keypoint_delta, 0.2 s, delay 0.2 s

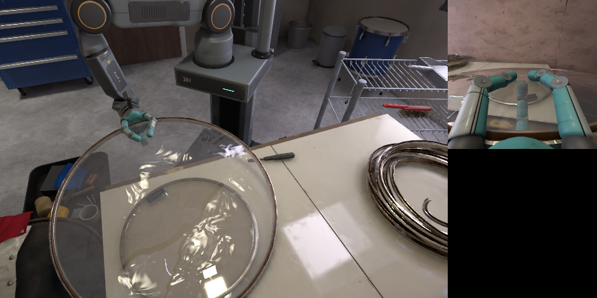R -226 515 556, 48 -13 -87, -73 50 -47, 10, tips 0 -19 146, 17 10 147, -1 1 136. Camera 655, 1 71 71, 100 -1 0

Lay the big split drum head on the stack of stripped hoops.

R501493499505493503496500497t500501500i500500500m512493489
